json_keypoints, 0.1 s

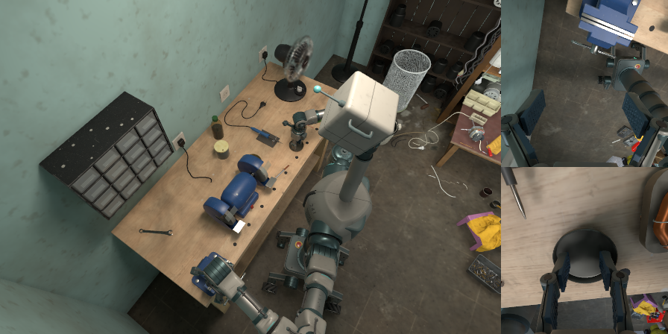R 252 -461 21, -1 0 -100, -39 -92 1, 39. L 337 419 323, 0 0 -100, 0 -100 0, 96. Base. Camera 148 574 1472, 19 -48 -86, -95 -29 -4
{"right": {"points": [252.8, -460.4, 141.4, 263.5, -433.4, 21.2, 240.1, -487.9, 21.5]}, "left": {"points": [337.0, 419.4, 442.5, 336.9, 361.3, 322.5, 336.7, 477.3, 322.5]}, "base": [0.0, 0.0, 0.000]}

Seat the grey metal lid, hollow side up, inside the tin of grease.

{"right": {"points": [252.0, -459.9, 137.0, 263.5, -433.2, 16.9, 240.1, -487.6, 17.1]}, "left": {"points": [336.6, 419.6, 442.7, 336.5, 361.3, 322.8, 336.3, 477.3, 322.5]}}
